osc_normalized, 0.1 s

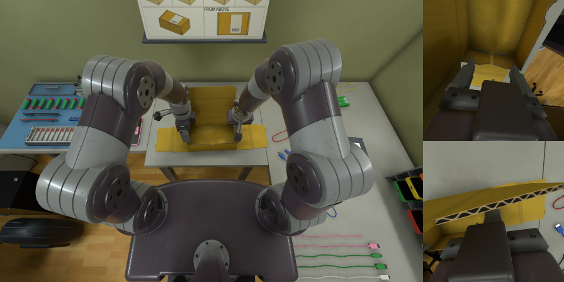R 419 -106 877, 27 0 -96, 3 -100 0, 0. L 384 107 881, -1 0 -100, -100 -4 1, 78. Base. Head 0 63. Camera -1 0 1535, 46 0 -89, 0 -100 0

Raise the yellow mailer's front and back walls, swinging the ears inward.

[0.000, 0.000, 0.000, 0.000, 0.000, 0.000, 1.00, 0.025, 0.001, -0.012, 0.000, 0.000, 0.000, -0.70, 0.000, 0.000, 0.000, 0.000, 0.000]
